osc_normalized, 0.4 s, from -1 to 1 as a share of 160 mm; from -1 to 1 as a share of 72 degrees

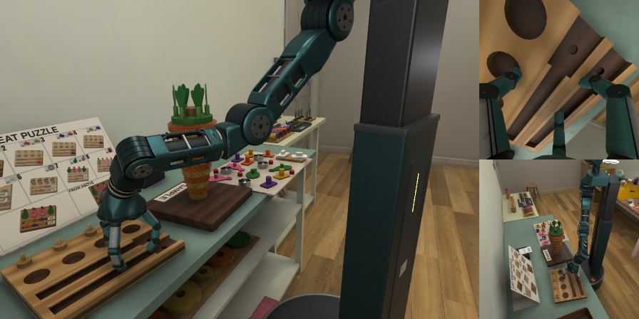R 236 527 793, -1 0 -100, -97 -25 1, 91, tips 0 -73 152, 38 22 152, -39 23 152. Base. Camera -354 741 1185, 69 -66 -30, -70 -72 -3

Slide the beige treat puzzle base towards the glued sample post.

[-0.203, -0.270, 0.000, 0.000, 0.000, 0.019, -0.03, 0.000, 0.000, 0.000, 0.019, -0.022, -0.007, -0.024, -0.014, -0.002, 0.000, 0.000, 0.000]
